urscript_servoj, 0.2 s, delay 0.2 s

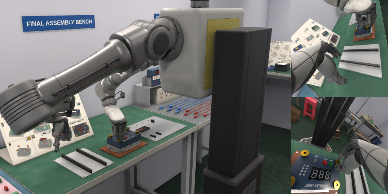R joints 68 20 -89 100 103 -65 -78, 389 70 874, 0 0 -100, -95 31 0, 5, tips 16 35 133, 17 67 135, 7 46 78, -11 43 70. L joints 8 73 -40 128 55 -40 2, 462 314 914, 0 0 -100, -64 77 0, 84, tips 11 -1 133, 26 -101 135, 7 -101 135, -11 -43 71. Torso joints 845. Base. Camera -497 898 1418, 64 -72 -28, -75 -66 0
servoj([1.1845, 0.3517, -1.5462, 1.7465, 1.8051, -1.1336, -1.3658]) # right
rq_move(242) # right
set_thumb([0.016, 0.035, 0.133]) # right
set_index([0.017, 0.067, 0.135]) # right
set_middle([0.007, 0.046, 0.078]) # right
set_ring([-0.011, 0.043, 0.070]) # right
servoj([0.1421, 1.2721, -0.6927, 2.2358, 0.9622, -0.7052, 0.0355]) # left
rq_move(49) # left
set_thumb([0.011, -0.001, 0.133]) # left
set_index([0.026, -0.101, 0.135]) # left
set_middle([0.007, -0.101, 0.135]) # left
set_ring([-0.011, -0.043, 0.071]) # left
set_torso([0.845])
set_base([0.000, 0.000, 0.0000])

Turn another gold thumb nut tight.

servoj([1.2218, 0.3669, -1.5201, 1.7591, 1.8581, -1.2304, -1.4668]) # right
rq_move(221) # right
set_thumb([0.015, 0.029, 0.134]) # right
set_index([0.016, 0.072, 0.135]) # right
set_middle([0.007, 0.047, 0.080]) # right
set_ring([-0.011, 0.043, 0.071]) # right
set_ring([-0.011, -0.043, 0.072]) # left
set_base([0.000, 0.000, -0.0001])
